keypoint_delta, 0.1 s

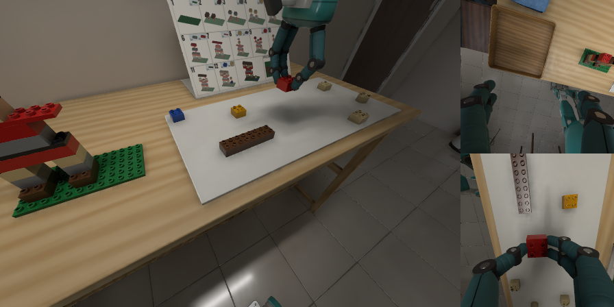R 125 123 341, -1 100 0, -46 -1 89, 25, tips 0 -22 144, 12 21 146, -12 21 146. L -521 -121 -72, 0 100 0, 78 0 63, 126, tips 0 75 145, 12 -74 147, -12 -74 147. Base. Head -39 46. Camera 1004, 0 72 70, 100 0 0

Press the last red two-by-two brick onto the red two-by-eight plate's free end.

R450490481493500511507500485t500526488i500479492m500477491 L499501500501500500501500500 E501500
